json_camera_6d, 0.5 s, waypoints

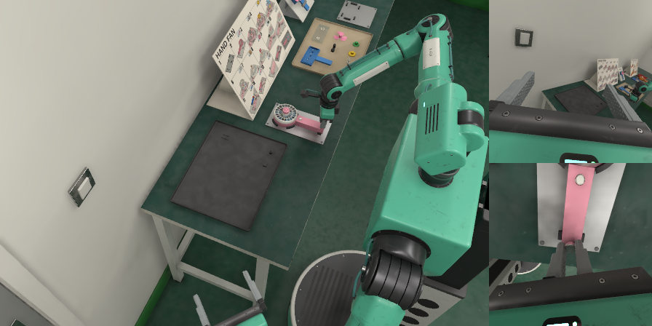R 304 -155 1850, -1 54 84, 10 -84 54, 15. L -49 281 1068, -41 -73 55, 90 -41 13, 110. Base. Camera 1526, 1 -54 -84
{"right": {"position": [0.304, -0.155, 1.850], "rotation": [-0.995, -0.089, 0.042, 0.097, -0.836, 0.540], "gripper": 0.015}, "left": {"position": [-0.049, 0.281, 1.068], "rotation": [-0.133, -0.548, -0.826, 0.903, -0.410, 0.126], "gripper": 0.110}, "base": [0.000, 0.000, 0.000]}

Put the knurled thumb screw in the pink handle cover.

{"right": {"position": [0.304, -0.150, 1.857], "rotation": [-0.995, -0.089, 0.042, 0.098, -0.836, 0.540], "gripper": 0.012}, "left": {"position": [-0.049, 0.281, 1.068], "rotation": [-0.132, -0.547, -0.827, 0.903, -0.410, 0.127], "gripper": 0.110}, "base": [0.000, 0.000, 0.000]}
